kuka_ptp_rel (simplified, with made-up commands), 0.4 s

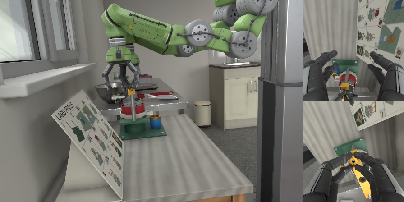R joints -28 47 21 48 114 154 154, 597 79 257, 1 0 -100, 98 -19 1, 1, tips 18 -9 146, 18 8 146, -18 9 147, -18 -8 147. L joints 7 23 73 16 122 145 -56, 606 259 278, 0 0 -100, 99 14 0, 80, tips 18 48 146, 18 -48 146, -18 -48 147, -18 48 147. Torso joints 750. Base. Camera 445 1137 399, 6 -98 -21, -100 -4 -7

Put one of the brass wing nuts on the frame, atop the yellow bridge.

R: PTP_REL {A1 -0.03, A2 -0.16, A3 0.32, A4 0.02, A5 -0.39, A6 0.41, A7 0.19}
R: GRIP(14.1)
R: SET_thumb({thumb_x 0.0, thumb_y -9.4, thumb_z 0.5})
R: SET_index({index_x 0.0, index_y 6.6, index_z 0.5})
R: SET_middle({middle_x 0.0, middle_y 7.8, middle_z -0.3})
R: SET_ring({ring_x 0.0, ring_y -7.8, ring_z 0.6})
L: PTP_REL {A1 -0.01, A2 -0.30, A3 0.39, A4 0.01, A5 -0.10, A6 0.12, A7 -0.09}
L: GRIP(80.5)
